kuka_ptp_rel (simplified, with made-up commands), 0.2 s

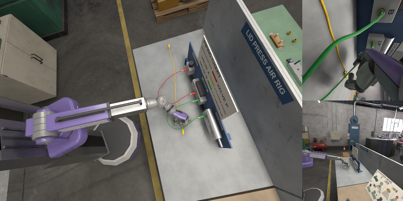R joints 12 77 180 -62 -54 19, 728 -316 31, -30 -73 -62, 93 -37 -1, 10, tips 17 27 104, 18 68 105, 7 36 87, -8 32 78, -18 32 70. Torso joints 691. Base. Camera 628 -396 980, 0 34 -94, 88 -44 -16

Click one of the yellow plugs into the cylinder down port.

PTP_REL {A1 1.22, A2 -0.51, A3 -3.7, A4 -0.55, A5 1.91, A6 0.11}
GRIP(10.0)
